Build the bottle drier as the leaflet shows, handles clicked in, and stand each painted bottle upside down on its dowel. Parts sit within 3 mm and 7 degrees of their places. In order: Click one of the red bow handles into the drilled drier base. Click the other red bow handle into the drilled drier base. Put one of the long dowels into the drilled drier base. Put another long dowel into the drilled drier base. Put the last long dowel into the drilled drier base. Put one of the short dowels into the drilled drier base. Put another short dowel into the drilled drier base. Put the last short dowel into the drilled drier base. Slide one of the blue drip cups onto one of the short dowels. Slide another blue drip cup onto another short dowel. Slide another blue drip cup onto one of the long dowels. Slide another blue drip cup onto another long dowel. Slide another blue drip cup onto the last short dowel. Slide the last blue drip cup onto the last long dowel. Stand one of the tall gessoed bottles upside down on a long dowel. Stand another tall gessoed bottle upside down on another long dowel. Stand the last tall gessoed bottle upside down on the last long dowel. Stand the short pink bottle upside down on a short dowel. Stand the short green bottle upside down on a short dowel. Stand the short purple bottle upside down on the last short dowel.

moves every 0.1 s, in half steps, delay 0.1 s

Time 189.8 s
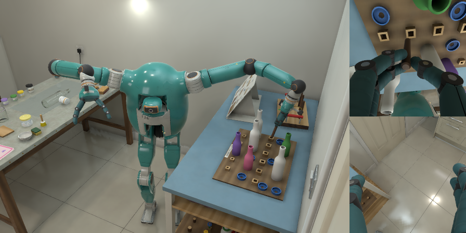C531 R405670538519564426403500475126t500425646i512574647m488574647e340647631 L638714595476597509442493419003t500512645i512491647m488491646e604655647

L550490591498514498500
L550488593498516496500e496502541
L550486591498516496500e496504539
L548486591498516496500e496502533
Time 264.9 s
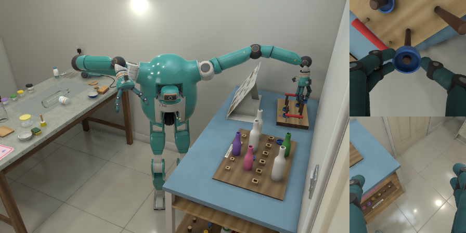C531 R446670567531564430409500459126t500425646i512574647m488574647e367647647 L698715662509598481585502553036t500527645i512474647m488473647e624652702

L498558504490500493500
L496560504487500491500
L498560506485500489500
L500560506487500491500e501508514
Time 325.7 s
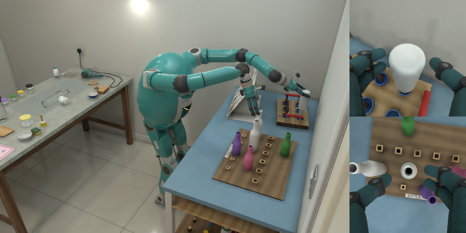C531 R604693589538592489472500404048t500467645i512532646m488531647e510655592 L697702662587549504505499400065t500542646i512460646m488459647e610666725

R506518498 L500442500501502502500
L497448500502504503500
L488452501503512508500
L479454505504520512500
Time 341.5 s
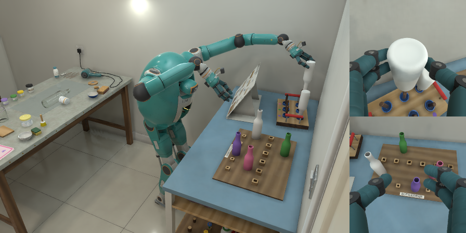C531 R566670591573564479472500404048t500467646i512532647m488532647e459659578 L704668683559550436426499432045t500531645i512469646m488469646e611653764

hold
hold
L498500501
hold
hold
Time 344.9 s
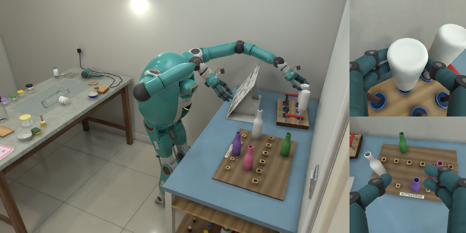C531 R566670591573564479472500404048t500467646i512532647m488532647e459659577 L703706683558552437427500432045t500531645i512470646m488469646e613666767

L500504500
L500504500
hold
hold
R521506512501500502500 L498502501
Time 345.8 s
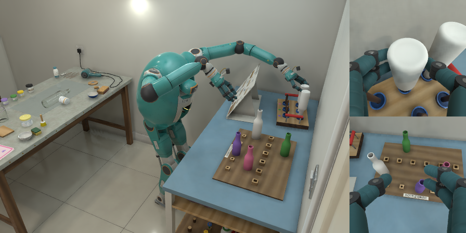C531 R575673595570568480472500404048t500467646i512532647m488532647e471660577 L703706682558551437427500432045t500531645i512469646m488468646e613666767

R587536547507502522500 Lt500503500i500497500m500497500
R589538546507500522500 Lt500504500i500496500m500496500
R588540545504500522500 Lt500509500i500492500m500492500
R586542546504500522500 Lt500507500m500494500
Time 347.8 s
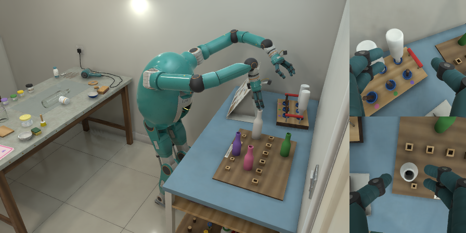C531 R617697617533594490472500404048t500467646i512532647m488532647e528662608 L669680679547562437420500440071t500544645i512456646m488457646e605649780

L396486477504506502500
L397480475
L401474477501504502500
L411472481501504502500
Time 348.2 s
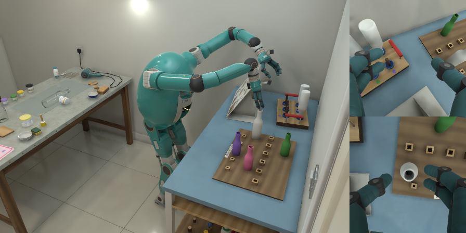C531 R617697617533594490472500404048t500467646i512532647m488532647e528662608 L646677674544564437418500443071t500544645i512456646m488457646e602646783

L425474486
L444478489501502502500
L461484491
L479490495501502502500e496490498
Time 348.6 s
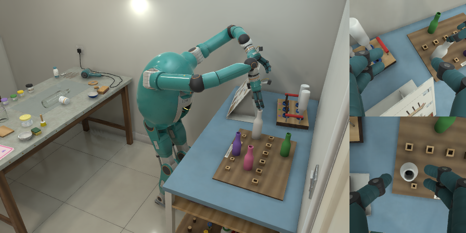C531 R617697617533594490472500404048t500467646i512532647m488532647e528662608 L630671671543564437417500444071t500544645i512456646m488457646e601642782

L492496499e494488499
Le497494500
hold
hold
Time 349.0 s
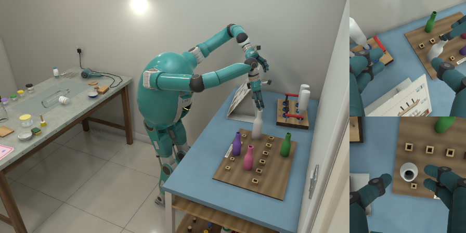C531 R617696617534594490472500404048t500467646i512532647m488532647e528661608 L627669671542565436417500445071t500544645i512456646m488457646e600640782

hold
R502518499
R502540499
R500552500
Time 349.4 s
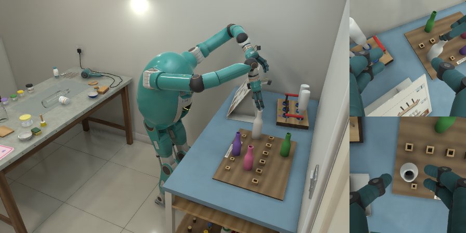C531 R617698617533594490472500404048t500467646i512532647m488532647e528663607 L627670671542565436417500445071t500544645i512456646m488457646e600640782

R500548500
R500540500
R500530500
R500516500
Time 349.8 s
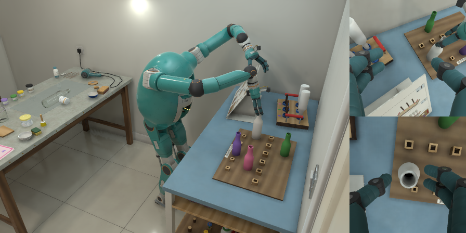C531 R618709617533594490472500404048t500467646i512532647m488532647e527668605 L627670671542565436417500445071t500544645i512456646m488457646e600640782

hold
R500500500
Rt500504500i500495500m500496500
Rt500505500i500494500m500495500
Rt500505500m500495500
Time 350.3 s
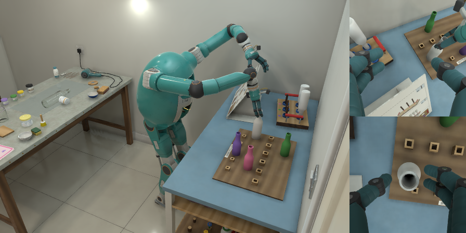C531 R617711617533594490472500404047t500468646i512531647m488531647e527669605 L627670671542565436417500445071t500544645i512456646m488457646e600640782

Rt500505500i500494500m500495500
Rt500505500i500494500m500495500
Rt500505500i500494500m500495500
Rt500505500i500494500m500495500
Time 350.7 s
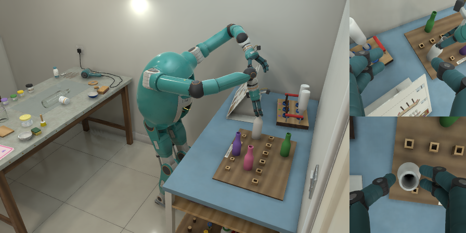C531 R617711617533594490472500404033t500474646i512524647m488525647e527669605 L627670671542565436417500445071t500544645i512456646m488457646e600640782

Rt500505500i500494500m500495500
Rt500505500i500494500m500495500
Rt500505500i500494500m500495500
Rt500501500i500499500m500495500
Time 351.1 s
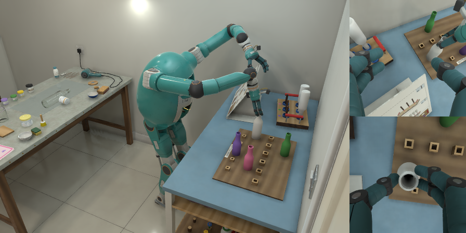C531 R617711617533594490472500404021t500480646i512517647m488519647e527669605 L627670671542565436417500445071t500544645i512456646m488457646e600640782

Rt500505498i500495498m500496499
Rt500514494i500489495m500490496
Rt500521490i500484493m500485493
Rt500520491
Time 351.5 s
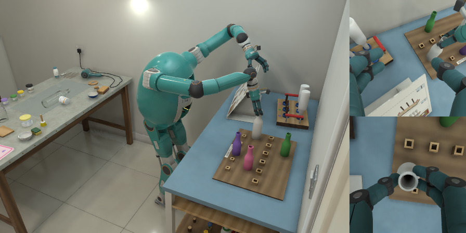C531 R617711617533594490472500404017t500482645i512515646m488517647e527669605 L627670671542565436417500445071t500544645i512456646m488457646e600640782

Rm500485494
hold
hold
R500478500
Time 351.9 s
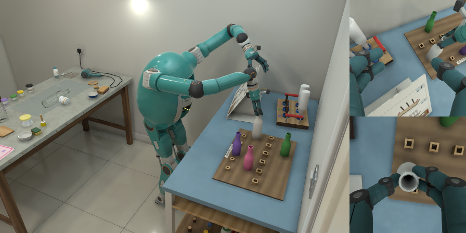C531 R617711617533594490472500404016t500483645i512514646m488517646e527669605 L627670671542565436417500445071t500544645i512456646m488457646e600640782

R500454500
R497432500508506494500
R494424499519514486500t500520491i500485494m500484494 L499498498498500501500
R489428496531522477500t500522490i500483493m500482493 L498488497492492509500
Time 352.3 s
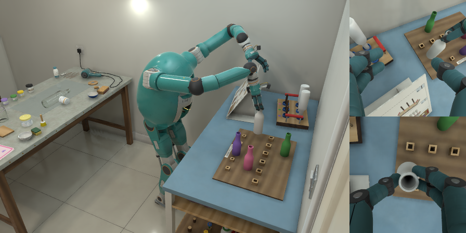C531 R617702617535593492470503405016t500483645i512514646m488517646e527665605 L627670671542565436417500445071t500544645i512456646m488457646e600640782

R482438493541528472500 L496474495481484519500
R477452492549528472500 L494464489473478530500
R475460493551528472500 L491462484466474538500
R474468495553526474500 L486464481462472543500
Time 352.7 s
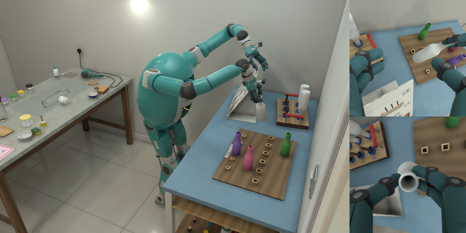C531 R614687616555583512455541421016t500483645i512514646m488517646e516666595 L626663669540561431427476436071t500544645i512456646m488457646e600640782

R472470496555524477500 L483466477462470546500
R472470493556522478500 L484472475461472549500
R471468491556520478500 L484478475462474550500
R471466491559518482500 L485482476465474551500e500498497
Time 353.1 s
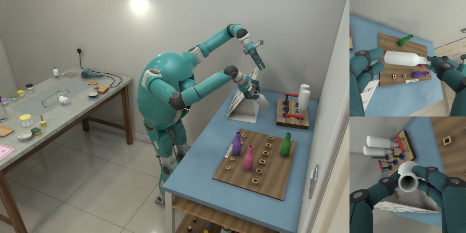C531 R608680615572563531454576454016t500483645i512514646m488517646e503675585 L622657663535552422457435437071t500544645i512456646m488457646e600641782

R468462491560516483500 L483486477466476552500e500498497
R465458486560512483500 L483490473465478553500e504502495
R464452482558510484500 L483496470468480554500
R463454477550506488500 L484504465472484550500
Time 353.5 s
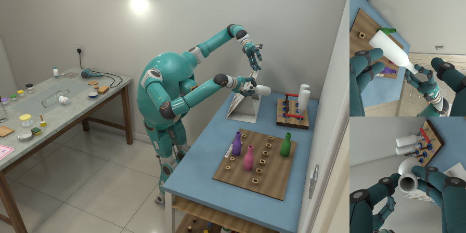C531 R601670613582536544461592497015t500483645i512513646m488517646e490686579 L618653657530544415498411454071t500544645i512456646m488457646e601641781

R465456476543504491500 L486508461477486542500
R473464480532502493500i500485495 L489506466483490530500
R481474484521500495500 L491506472488494521500
R488488491510500497500 L495504484492496513500
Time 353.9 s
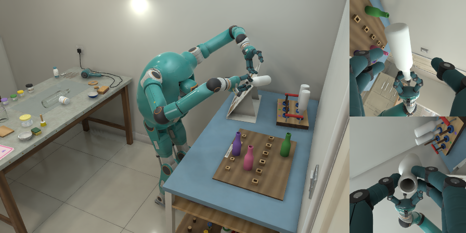C531 R594661609585517549467591525015t500483645i512513646m488517646e482692578 L615654650526538411527409469071t500544645i512456646m488457646e603642776

R495494496505500496500 L497502492
hold
L500500500500500500500
hold
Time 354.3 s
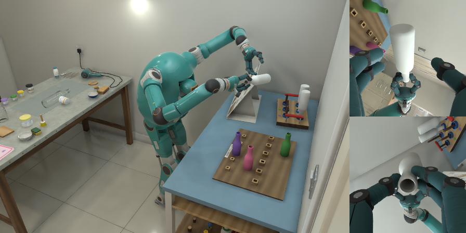C531 R593660608585515550468591528015t500483645i512513646m488517646e481693578 L615655648526537411531409472071t500544645i512456646m488457646e604642774

hold
L507508492498504504500
L512516486496508508500
L518520487493510510500
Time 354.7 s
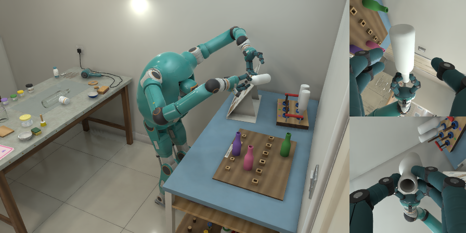C531 R593660608585515550468591527015t500483645i512513646m488517646e481693578 L616656647523536410533410472071t500544645i512456646m488457646e604643774

L518520491493512510500
L518520491493512510500
L517516490490512510500e508516497
L516516485492508509500
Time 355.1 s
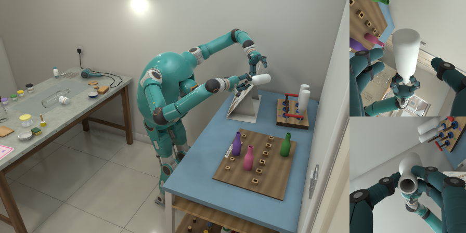C531 R593660608585515550468591527015t500483645i512513646m488517646e481693578 L619660644512533406537411474071t500544645i512456646m488457646e606647773

L513516478496506505500
L506514468
L503514460
L501512464
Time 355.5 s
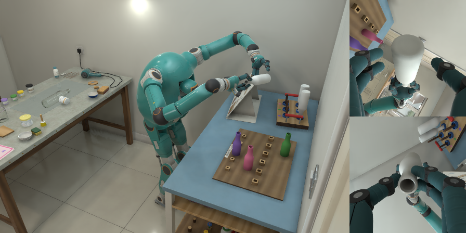C531 R593660608585515550468591527015t500483645i512513646m488517646e481693578 L622664638507531405539412475071t500544645i512456646m488457646e609650769

L501508474
L500504487
hold
hold
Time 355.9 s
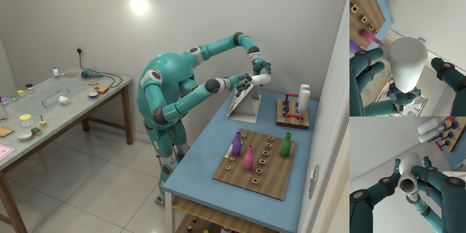C531 R593660608585515550468591527015t500483645i512513646m488517646e481693578 L622665634507530405539412475071t500544645i512456646m488457646e610650763

L500500500t500495500i500504500m500504500
Li500505500m500505500
Lt500495500i500505500m500505500
Lt500495500i500505500m500505500
Lt500495500i500505500m500505500
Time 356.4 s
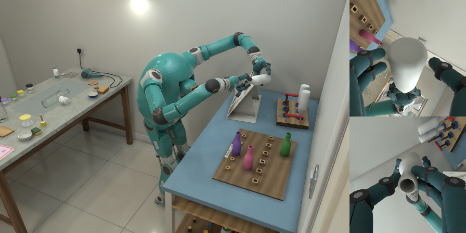C531 R593660608585515550468591527015t500483645i512513646m488517646e481693578 L622665634507530405539412475062t500540645i512460646m488460646e610650763

Ri500486495m500481492 Lt500495500i500505500m500505500
Lt500495500i500505500m500505500
Lt500495500i500505500m500505500
Lt500495500i500505500m500505500
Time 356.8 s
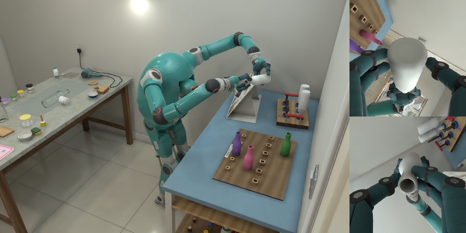C531 R593660608585515550468591527015t500483645i512513646m488517646e481693578 L622665634507530405539412475051t500534645i512466646m488466647e610650763

Lt500501500i500500501m500505500
Lt500492498i500506499m500506499
Lt500482495i500513497m500512497
Lt500474492i500518495m500517495
Lm500518496
Lt500476492i500519495m500519495
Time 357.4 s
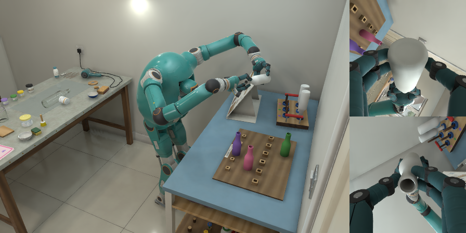C531 R593660608585515550468591527015t500483645i512513646m488517646e481693578 L622665634507530405539412475044t500530645i512469646m488469646e610650763

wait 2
R500500500500500500500t500511496i500493498m500490497
Rt500501500i500499500m500499500
Rt500499500i500501500m500501500
Rt500498500i500503500m500503500
Rt500497499i500504499m500503499
Rt500492500i500511500m500508500
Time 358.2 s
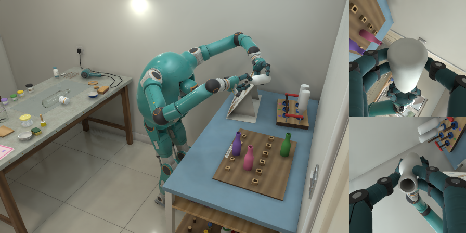C531 R593660608585515550468591527021t500480645i512516646m488520647e481693578 L622665634507530405539412475044t500530645i512469646m488469646e610650763

Rt500488500i500518500m500514500
Ri500518500m500510500
Ri500509500m500505500 L500498500498500501500
Ri500501500
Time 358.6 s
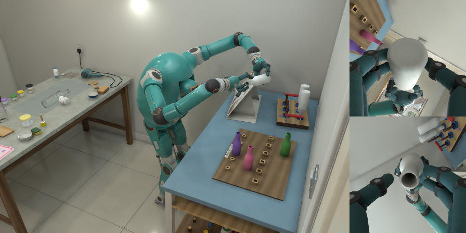C531 R593660608585515550468591527046t500469645i512533646m488531647e481693578 L622665634507530405539412475044t500530645i512469646m488469646e610650763

R488498494
R470494483
R457492475t500499500
R454494474
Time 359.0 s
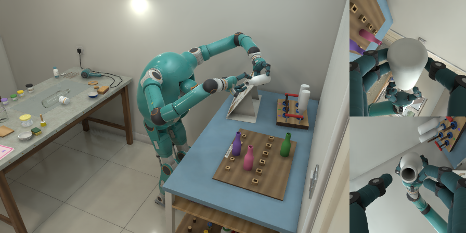C531 R589659606585515550468591528047t500468645i512532646m488531647e478693577 L622665634507530405540412475044t500530645i512469646m488469646e610650763

R461494477494500499500 L506498505500500497500
R473494483484502499500 L521496515502500493500
R479496488470502500500 L533492525503498488500
R479500488454502499500 L539490533506496478500
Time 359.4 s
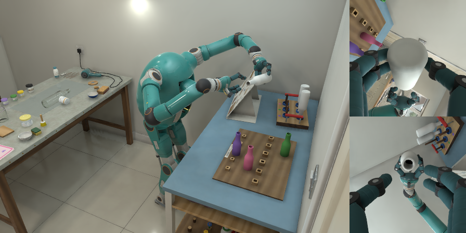C531 R581658601586518547469593520047t500467645i512532646m488531647e471692576 L625665636508531405536411474044t500530645i512469646m488469646e610651764

R479506488443502500500 L545488537507496470500
R480508490438502501500 L545486537506494468500
R483510490435500503500 L547488537507492465500
R486512491435498503500 L545488537507494465500e489488523
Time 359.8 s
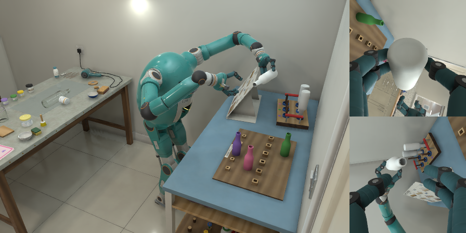C531 R577660598587536534469593479047t500467645i512532646m488531647e466684575 L635662644520533408516406470044t500530645i512469646m488469646e609650770

R487514492436496505500 L543486535507494465500e488486524
R487516492436494508500 L543486535507492465500
R487516492436494508500 L543486535509492466500
R487518492436492510500 L546488536509492466500
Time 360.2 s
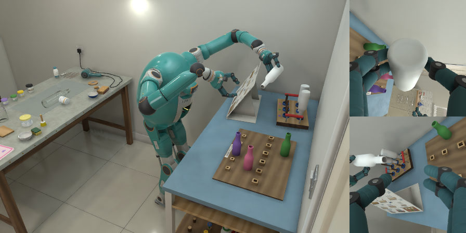C531 R574663596584551518468574441047t500467645i512532646m488531647e464676575 L644660651531531410495406466044t500530645i512469646m488469646e606648775

R486516491437492512500 L547486537509494466500
R483516490438492514500 L549486539509494466500
R483516490444490514500 L550484540511492467500
R483514490454492514500 L553484541511492467500
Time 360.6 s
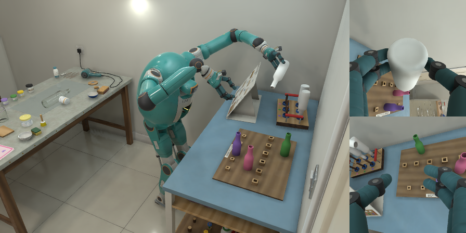C531 R570668593578562492468530410047t500467645i512532646m488531647e464670575 L656656660545528415471415456044t500530645i512469646m488469646e605648779

R483512490462494513500 L554482542513492468500
R486508491470494510500 L558484544516492468500
R490504493482496506500 L563480548519494469500e496492511
R495502496492498503500 L568478552520494470500e495492506
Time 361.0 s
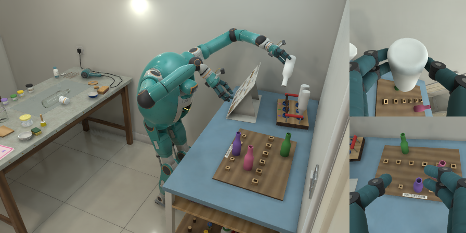C531 R567670591574564479471502404047t500467645i512532646m488531647e463667576 L668653670557525421454430445044t500530645i512469646m488469646e604649782

L572474556523496473500e496490505
L580480561528496477500
L582478561530498480500
L582486561534498485500
